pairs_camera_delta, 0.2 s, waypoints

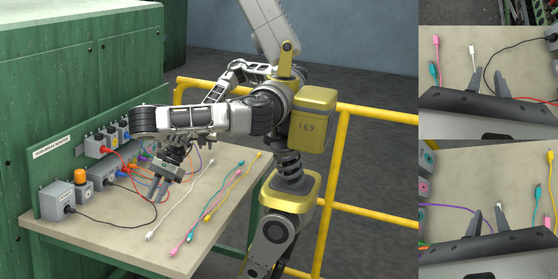R -16 27 1815, 6 53 85, 99 10 -14, 29. L -178 186 1405, -42 90 -11, -77 -28 58, 28. Base. Camera 809, 6 -92 -38

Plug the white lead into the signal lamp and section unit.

R: position x=+19 y=+21 z=+10 rotation rx=-0.5 ry=+7.8 rz=+3.3 | L: position x=+0 y=+32 z=-36 rotation rx=+0.7 ry=-10.8 rz=-4.5 | base forward=+0 left=+0 turn_left=+0.0
